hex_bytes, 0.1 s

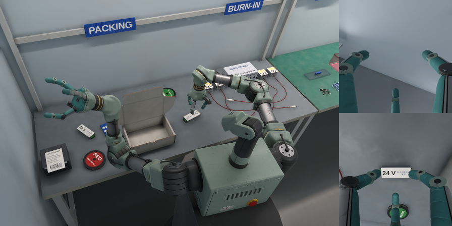R 205 1108 1063, 0 100 0, -99 0 -10, 66, tips 0 -43 147, 35 20 146, -35 20 146. L -349 660 662, -65 -62 -44, -32 75 -58, 124, tips 0 70 147, 60 -35 146, -61 -35 146. Base. Camera 2006, 4 74 67, 100 -5 0

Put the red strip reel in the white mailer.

80080080080080080074F80080080080080080080080080085977B73C9878747C4213800800800800800800800800800800800800
